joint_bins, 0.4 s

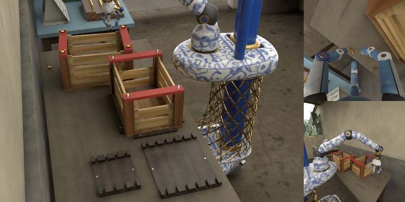R joints 37 51 -12 69 6 64 -59, 462 -404 951, -9 -1 -100, 98 20 -9, 40, tips 0 -28 147, 24 14 147, -24 14 147. Torso joints 579. Base. Camera 805 1665 1953, -22 -77 -59, -96 27 0

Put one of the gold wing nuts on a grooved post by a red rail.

153 181 140 78 135 117 104 72 128 128 128 128 128 128 128 128 128 128 128 128 128
